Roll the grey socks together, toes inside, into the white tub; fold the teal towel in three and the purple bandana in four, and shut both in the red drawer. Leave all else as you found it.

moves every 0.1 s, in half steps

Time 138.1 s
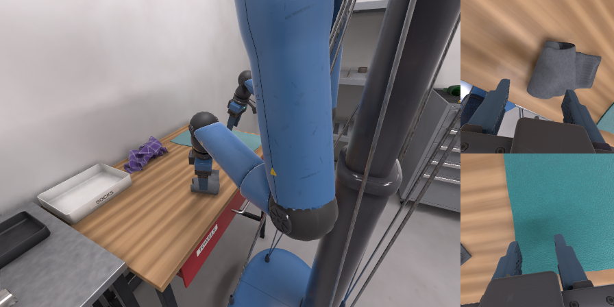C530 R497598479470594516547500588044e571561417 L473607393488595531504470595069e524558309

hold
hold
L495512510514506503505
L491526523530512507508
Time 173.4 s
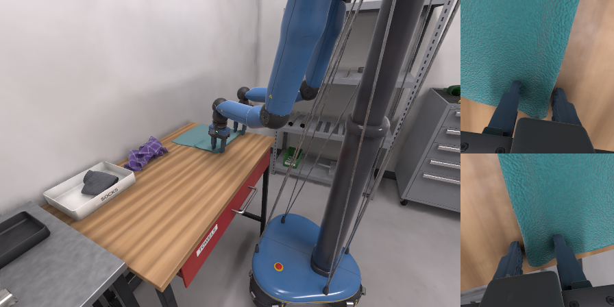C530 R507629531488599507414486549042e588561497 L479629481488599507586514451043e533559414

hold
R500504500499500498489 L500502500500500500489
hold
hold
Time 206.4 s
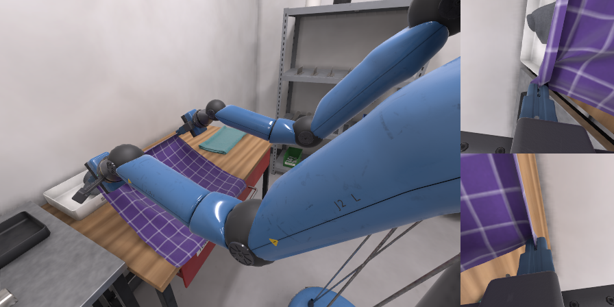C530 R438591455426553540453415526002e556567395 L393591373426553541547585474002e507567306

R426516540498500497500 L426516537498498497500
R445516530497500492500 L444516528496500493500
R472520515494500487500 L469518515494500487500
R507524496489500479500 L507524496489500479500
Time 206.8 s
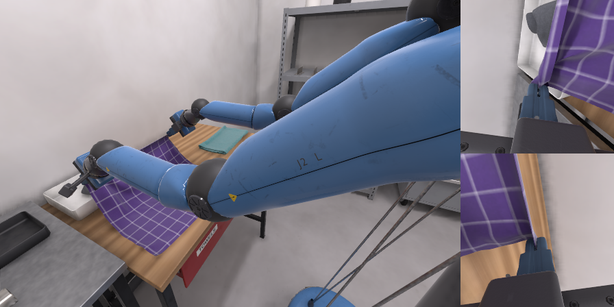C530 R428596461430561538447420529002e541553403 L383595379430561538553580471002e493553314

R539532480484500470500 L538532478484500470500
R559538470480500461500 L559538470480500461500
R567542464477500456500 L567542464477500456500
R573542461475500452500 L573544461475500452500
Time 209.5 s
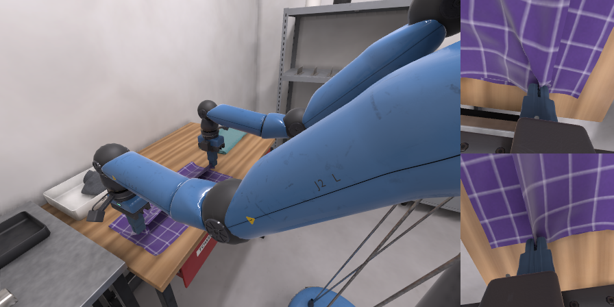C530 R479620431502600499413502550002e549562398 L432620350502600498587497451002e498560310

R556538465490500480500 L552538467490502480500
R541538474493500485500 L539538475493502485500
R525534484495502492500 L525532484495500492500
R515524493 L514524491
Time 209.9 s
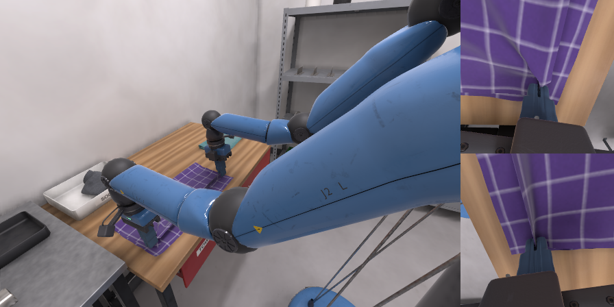C530 R486628426511599493414513550002e552565396 L439627345511599493586487450002e501562308

R506514498500500500500 L503514498501500502500
R502512499502498503500 L503516501502500503500
R500510500502500503500 L503518498502500503500
R507510496502500503500 L508520495502500503500
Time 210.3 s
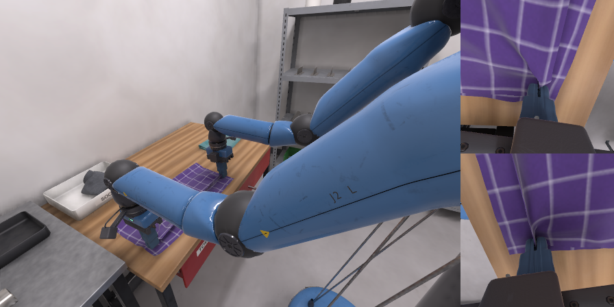C530 R487629425508599495414510550002e554566395 L441629345509599495586490450002e502564307

R515510490 L515518490502500503500
R523508488503500501500 L520504490
R526504486501500502516 L526502486498500501516
R523502488502500503500 L523502488499500503500
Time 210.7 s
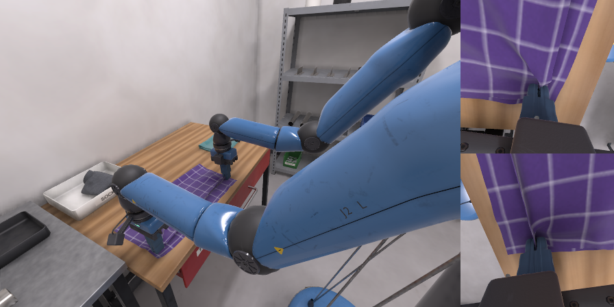C530 R491630423506600496414508550002e559570392 L445630342507600496586492450002e508569304

R516500492503500505532 L515500490503500505532
R513500494505500508500 L512498493505500508500
R515500493506500510535 L514498491506500513536
R514496491506500510500 L515496493505500511500
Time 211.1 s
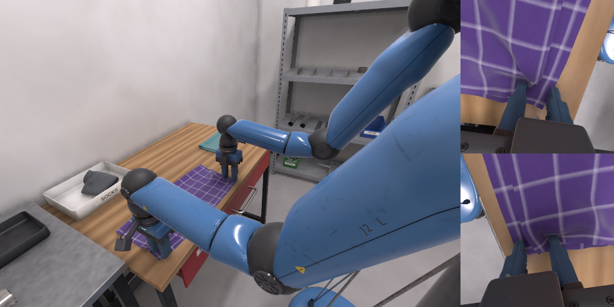C530 R494630421500600500414500550038e566575388 L448630340500600500587500450036e515574299

R514492491505500508500 L513494494505500508500
R510484494503500505500 L510484496
R505476497502500503500 L507474496502500503500
R500460500502500503500 L502460499502500503500
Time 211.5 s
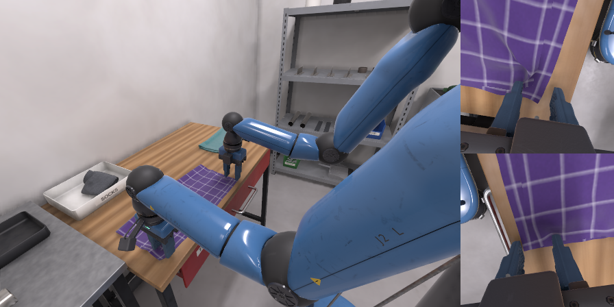C530 R496625420496600503414495550038e571577386 L450625339495600503586505450038e519576297

R503450501502500506500 L500452500502500503500
R516464495503500508497 L492456505502500503500
R533484489506498510500 L483468511501500502503
R555492482511498517500 L467464519501498502500
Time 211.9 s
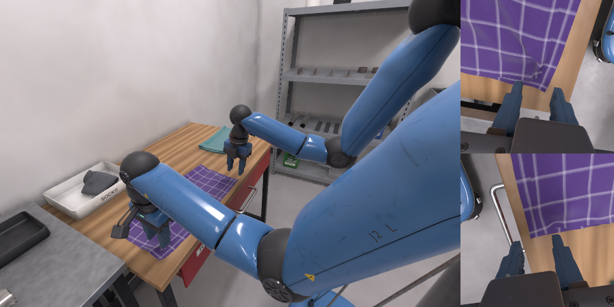C530 R501618418488599507414486549038e576579384 L447616341494600504586508450038e518575298

R572490476513498525500 L453452527502498503504
R581488475515498528500 L448444530502498506500
R581486475515498528500 L447442531502498506500
R563488479511498521500 L447444531503498505500
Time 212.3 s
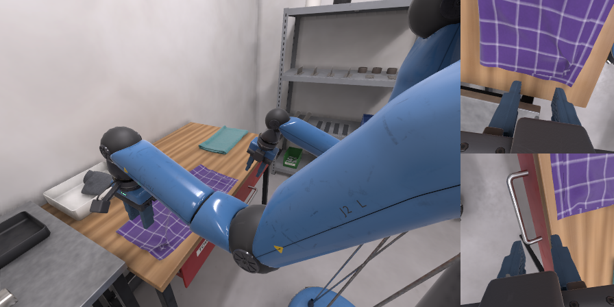C530 R518616412469593517418464545035e603584372 L435604348490599505587512452042e508569304

R539492487507498515500 L449448528
R517498494 L461462520502498503500
R505502497501500502500 L474476514
L486488509
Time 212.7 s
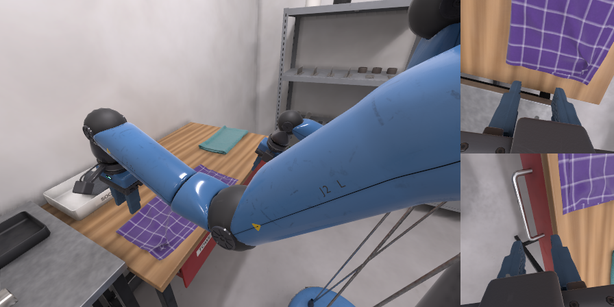C530 R521615411464591519420459544035e612583368 L428597352488599507587514453042e500562308

R500500500
hold
hold
R501516502501500502497 L502502506499506503500
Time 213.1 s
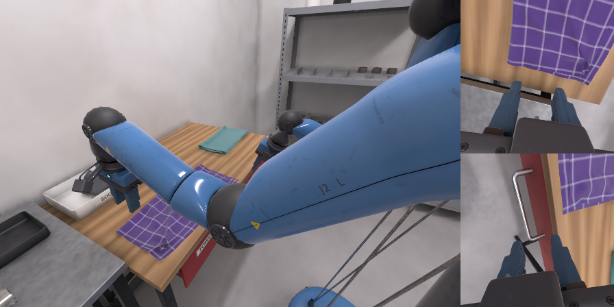C530 R521615411464591519420459544035e612583368 L428597353488599507587514453042e500561309

R501536502502500503500 L503506512499512503500
R501562502504500507500 L504510521498522504500
R502584503506500510500 L505510530497528507500
R499594506505500511500 L505512535495532508500
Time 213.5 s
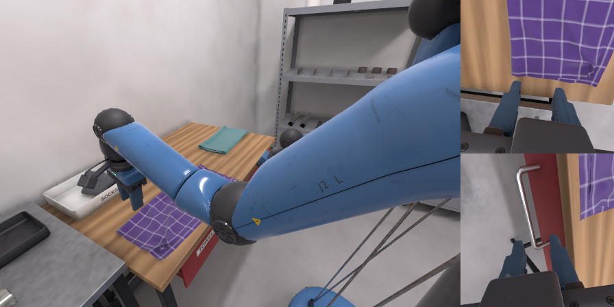C530 R521631412460589522422454542032e617582365 L428599358485599507577516438042e501561310

R492594510504500510500 L506514536496534509500
R484588512503500505500 L506514539496536509500
R475576513502500503500 L506514539495536508500
R474560514 L505514537496536509500
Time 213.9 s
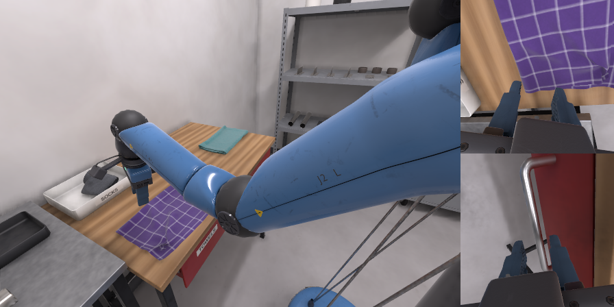C530 R517649415456587524424450541032e615583366 L430602366481598509556518419042e503561314

R477546512 L506514536496536509500
R484528508 L507514538495534508500
R492516505 L507512538496534509500
R497506502 L507514538496536509500
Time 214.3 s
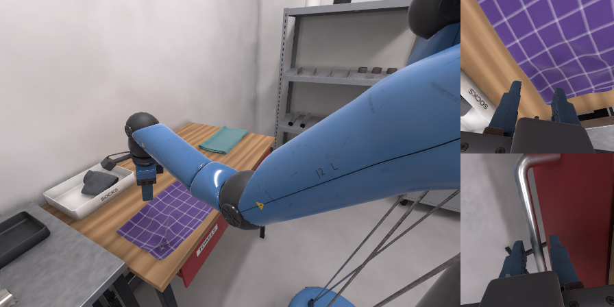C530 R514655417456587524424450541032e610583369 L431606375477597511531518407042e505561317

L507514538496536509500
L508512540496536509500
L507514538495534508500
L507514538495534508500
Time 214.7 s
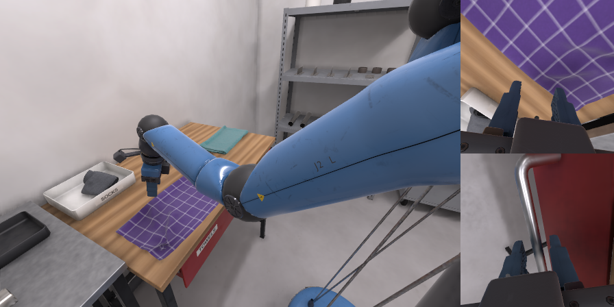C530 R514655416456587524424450541032e610584369 L433609383474596514503516401042e506560320

L507514538498536508500
L507514538498536508500
L507512538496534509500
L506512539496534509500
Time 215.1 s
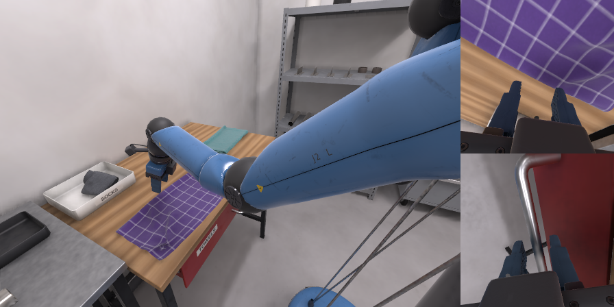C530 R514655416456587524424450541032e610584369 L435612392473594519476513404042e506558323

L506514539496536509500
L507512538495534508500
L509512532497530507500
L506508525499524506500
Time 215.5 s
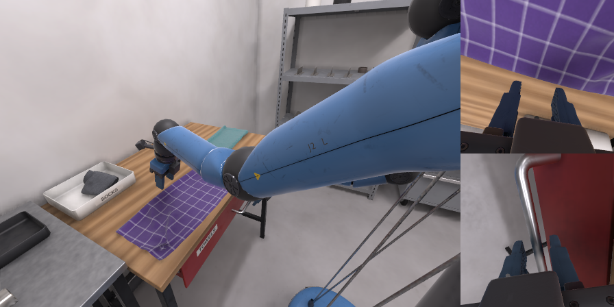C530 R514655417456587524424450541032e610584369 L436615399473593523452508412042e506555327

R500500500500500500491 L503506517499516503500
R502500499
R502498499500500500482 L501500502
R503498498 L500498500501500502500
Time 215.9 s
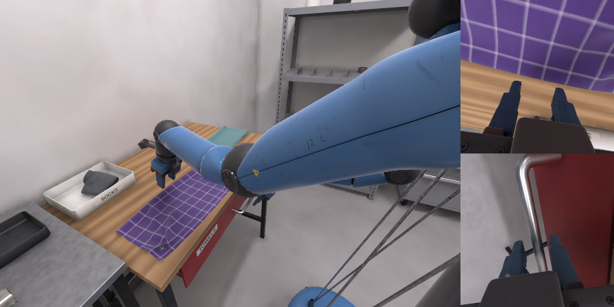C530 R514655416456587524424450541029e610583369 L436615401473593524448507415042e506554328

R505500497500500500481
R510500494
R521502489498500497500
R539504480496500493500 L502500499
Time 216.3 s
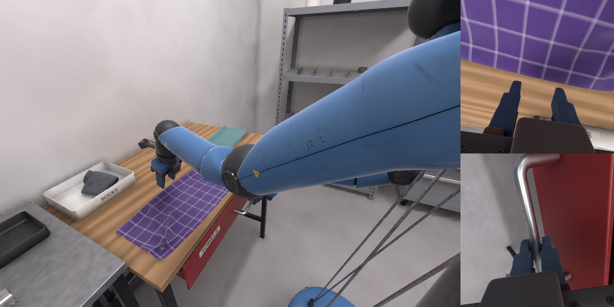C530 R517655415457587523423451542014e612583368 L436615401473593525448507415042e506554327

R557504471494500490500
R578504458493500485500
R590506452493500485500
R597506448490500485500
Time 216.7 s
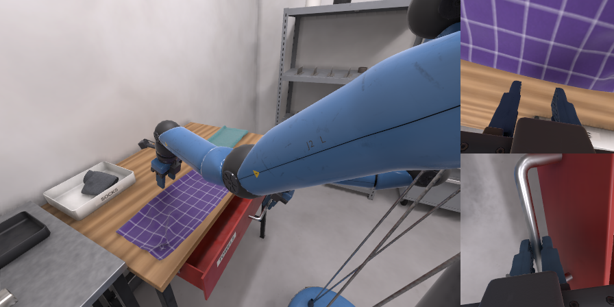C530 R533655406465591520419460543015e622581363 L436616401473593525448507415042e506554327

R599506447489500483500
R597506448491500482500
R597506448492500484500
R597506448490500485500
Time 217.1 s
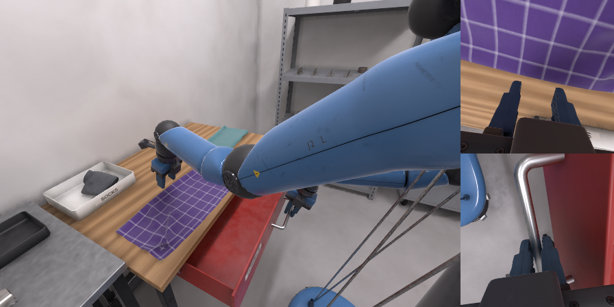C530 R553655396475596514416471545015e636576357 L436616401473593525448507415042e506554327

R597504448489502483500
R597504448491502482500
R596504449492500484500
R583504455491500486500
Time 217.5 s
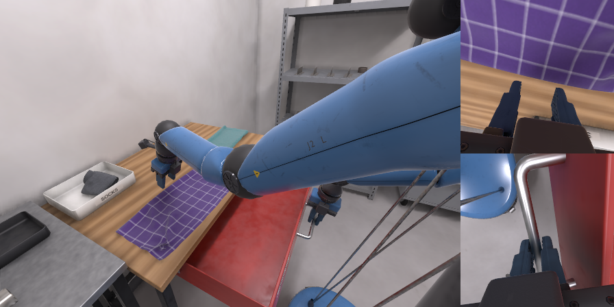C530 R572655385486599508413483547014e649569354 L436615401473593525448507415042e506554327

R567504464491500486500
R546502476494500490500
R530502484496500493500
R516500492
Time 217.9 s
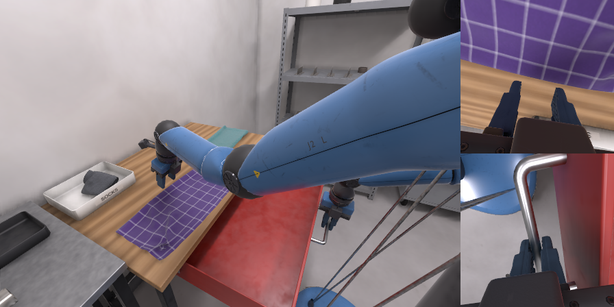C530 R581655380491600504413490548014e655565354 L436615401473593525448507415042e506554327

hold
hold
R502500499
hold
R502500499501500497506
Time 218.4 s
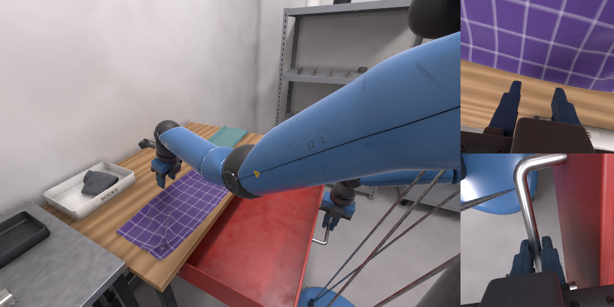C530 R581655380492600504413491548014e656565354 L436615401473593525448507415042e506554327

hold
R502500499500500500500
hold
R500498500500500500507
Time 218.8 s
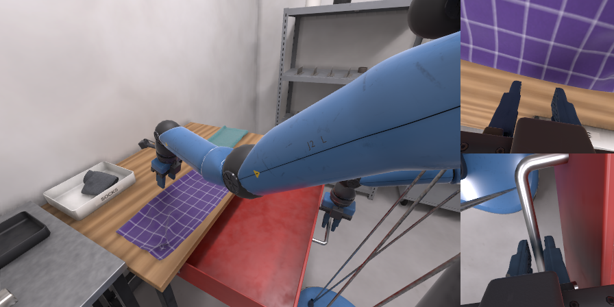C530 R582655380492600504413491548020e656565355 L437615401473593525448507415042e506554327

hold
R498494501
R500482500
R502466499500500500506
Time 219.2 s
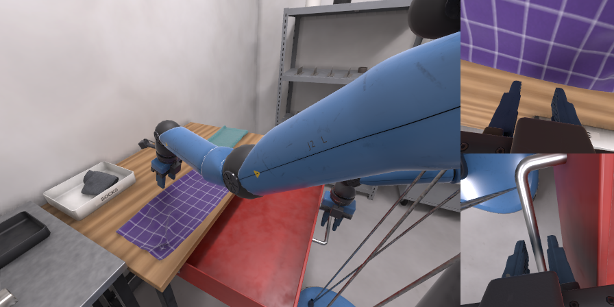C530 R582653380493600504412491548027e656564355 L436615401473593525448507415042e506554327

R500444500501500502500
R494424502502500503507
R482414509503500508500
R467412516505502511500
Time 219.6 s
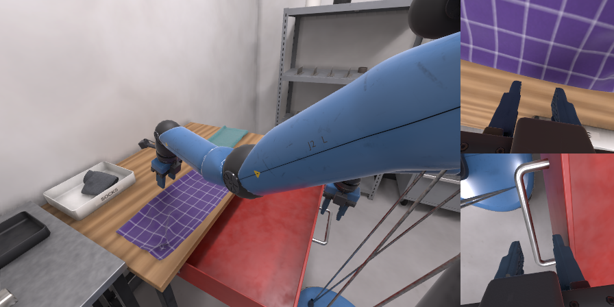C530 R580638381489599506413488547040e660561353 L437615401473593525448507415042e506554327

R454416517504508514500
R442424513502516515500
R423444506496530517500
R406464498488546519503
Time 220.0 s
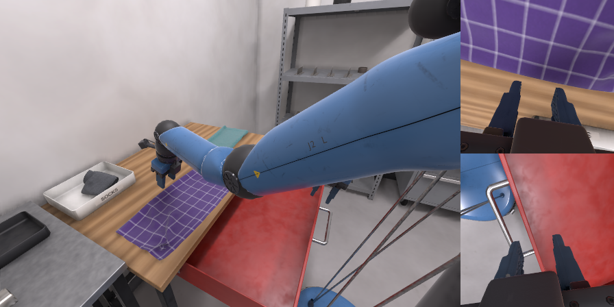C530 R567622384479597509422478558040e657565358 L437615401473593525448507415042e506554327

R399472493484554520500
R397474494483554518500
R397474494483556518500
R399474493484556520503
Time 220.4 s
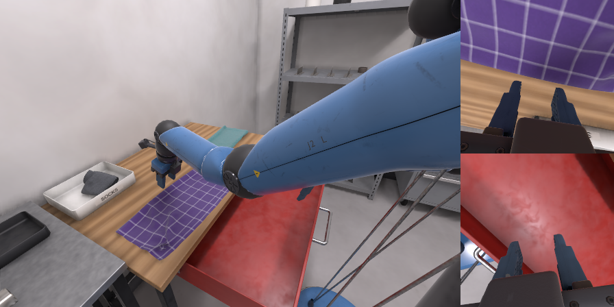C530 R545616383469595508456478587043e641575367 L437615401473593525448507415042e506554327

R399474493484556520500
R400474495483556518500
R401478494485552517500
R402484495486546519500
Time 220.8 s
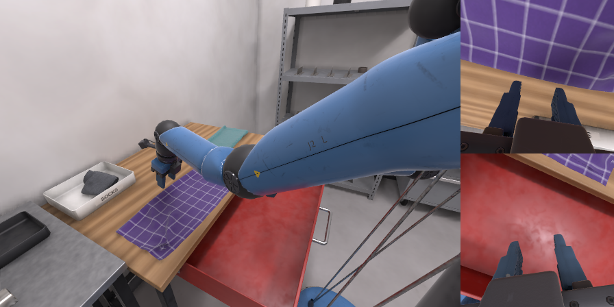C530 R523611382461591512498486599043e622582371 L437615401473593525448507415042e506554327

R407494495486538519500
R413502493486532516500
R415508492488528515500
R414510495488526515500
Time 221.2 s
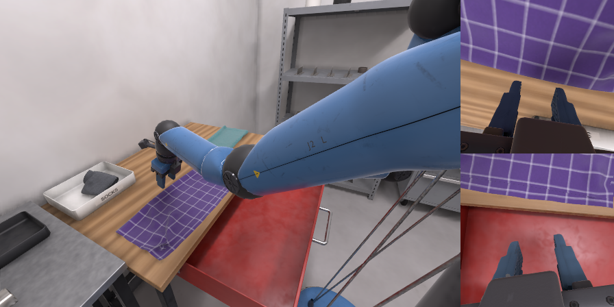C530 R502611381453587515525497597043e606584372 L437615401473593525448507415042e506554327

R414510495486524516500
R416510494487524517500
R416510494489524516500
R419508495488524515500
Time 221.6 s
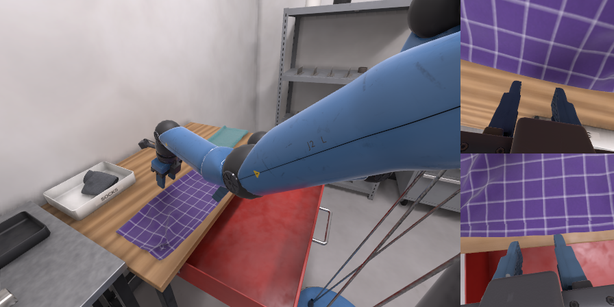C530 R483614380446583517543509590043e593583372 L436615401473593525448507415042e506554327

R433506495491520513500
R453506497494514509500
R477504498
hold
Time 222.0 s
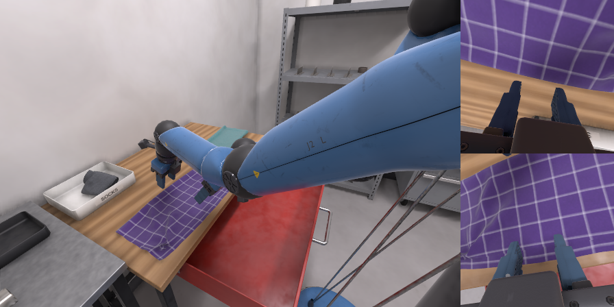C530 R472615379443580519552517584043e584582371 L436616401473593525448507415042e506554327

hold
hold
hold
R497512502502500499500 L498512501498500501500
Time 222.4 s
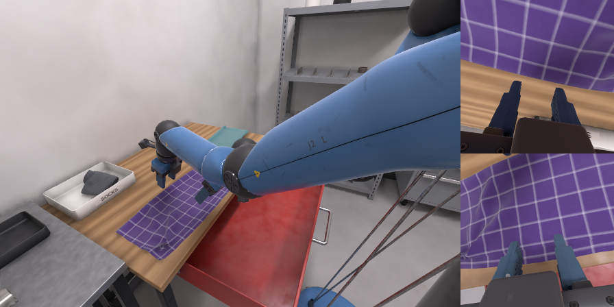C530 R472615379443580519551517584043e585582371 L437615401473593525448507415042e506554327

R495526503505500497500 L497526502497500502500
R493540504511500495500 L495540503496500500500
R492548505513500494500 L493546504497498502500
R495542503512500493500 L496542500495498503500
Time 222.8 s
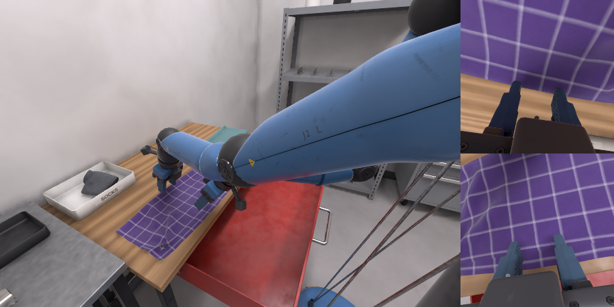C530 R471623380446580524552510585043e582582371 L435624402471593522449504414042e504549331

R498532501512500493500 L499532498495500503500
R500522500510500494500 L500520500495500503500
R500512500507500496492 L500512500497500502492
R503508501503500498500 L500506500
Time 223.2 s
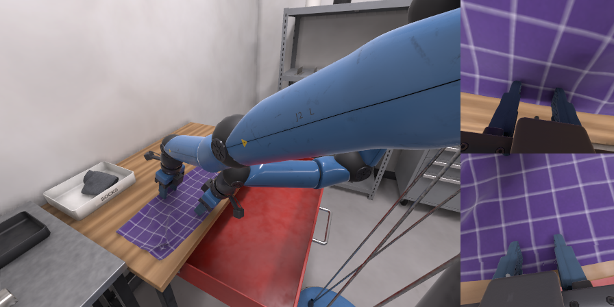C530 R470628380449581530552501585043e580581370 L435629402469593519449500414042e501542335

hold
hold
R503506501 L500504500500500500492
R502506499501500497492
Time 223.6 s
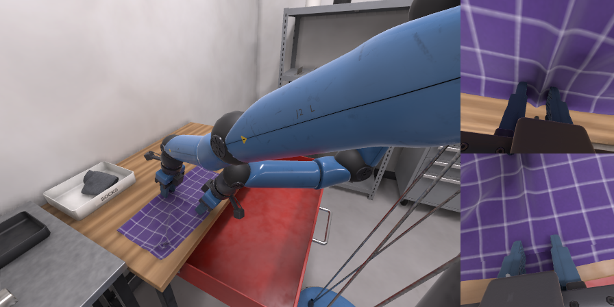C530 R470628380449580531552500585035e580581370 L435629402469593519449500414026e501542335

R502508499 L502504499500500500492
R501506502499500498492
L500504500499500498492
R501506502499500498492
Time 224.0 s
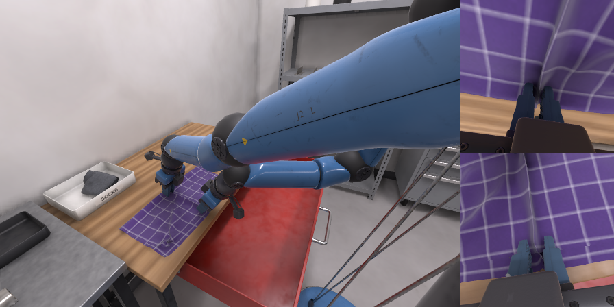C530 R470628380450581531552500585020e579581370 L435629402469593519449500414011e501541336

L499504498500500500496
R503506501500500500495
L502504499500500500497
R503506501499500498497
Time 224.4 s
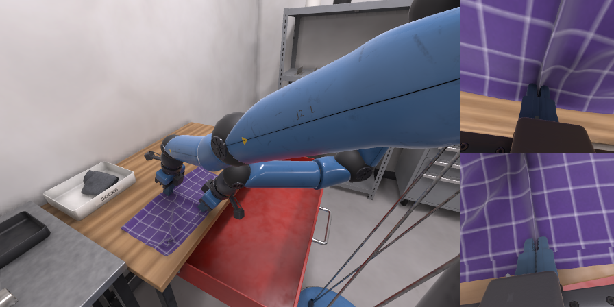C530 R470628380449580531552500585005e580581370 L435629402469593519449500414003e501542335

hold
hold
hold
R503498501496498500500 L499496498501500497500
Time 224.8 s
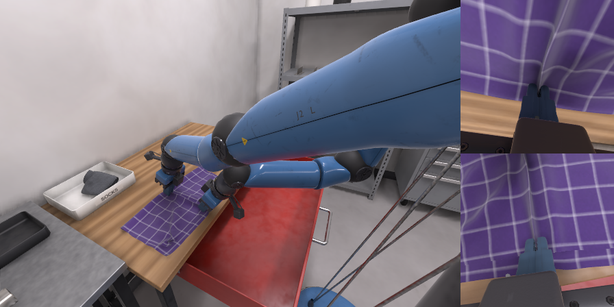C530 R470628380449581531552500585003e580581370 L435629402469593519449500414003e501542335

R504488502490496504500 L498486497503498498500
R503468505485492507500 L495466496508492497500
R504448507485488507500 L496446493510488496500
R508428509490484506500 L495426489510484496500
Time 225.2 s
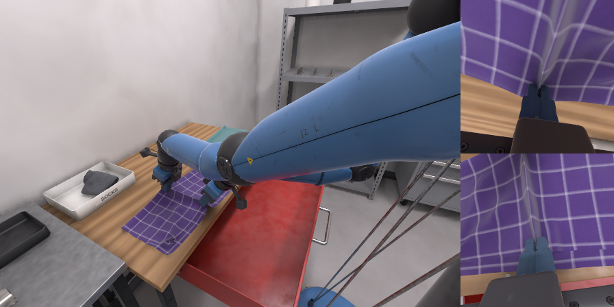C530 R471622382445581520547510588003e583582372 L434622401470593521453505412003e504551330

R507414512495480503500 L496414486510480496500
R507408515502478499500 L495408484511478495500
R505408516506476498500 L495408484511476495500
R508414516515474498500 L497412481514472496500
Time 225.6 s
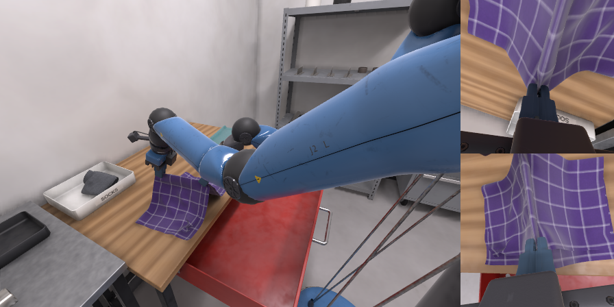C530 R473602384441580511531511594003e583582373 L434603397469592524468514406003e506556325

R509420518524472497500 L499416477518470495500
R510424520532468494500 L503424472523468495500
R512428519537466495500 L506428472526466496500
R516440518538466497500 L514440470525464498500
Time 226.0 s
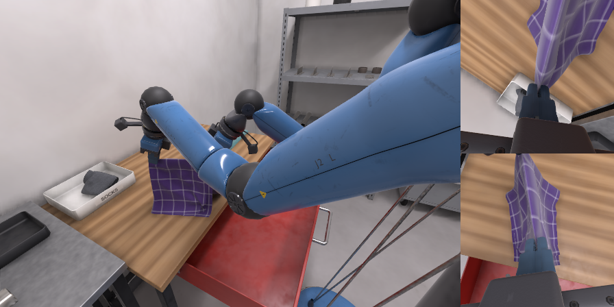C530 R475585389441579514508488599003e578580374 L434586392466589531492531405003e508560320

R519454519538466500500 L522454467524464501500
R523472518536464505500 L532472465524462504500
R530486517534462509500 L544486465525462506500
R533494515532462510500 L550494463523460507500
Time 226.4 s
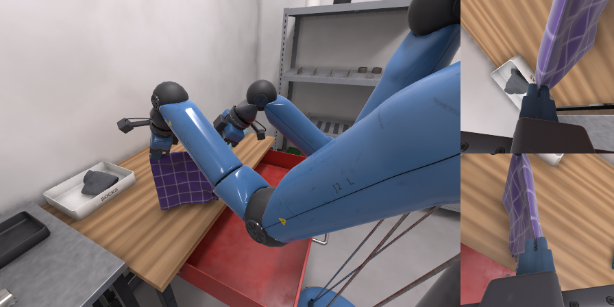C530 R480578392434573518482461591003e584582374 L441579384454581536517548414003e517569313

R535498514534462512500 L552498462523460507500
R535500511534462512500 L553500460521462508500
R535500511531462511500 L554500459521462508500
R535500506526462512500 L560502457520460509500
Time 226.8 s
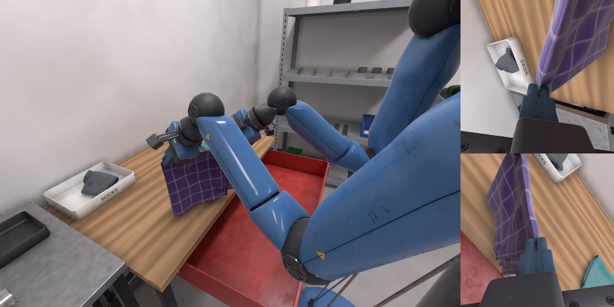C530 R488578395424563514463439570003e599584373 L452578375440572534537563431003e531578303

R538502500521460510500 L568504454515458509500
R541506493514458510500 L578506451511458510500
R542508488511458510500 L584508449508458509500
R541510486508460509500 L586510448507458507500
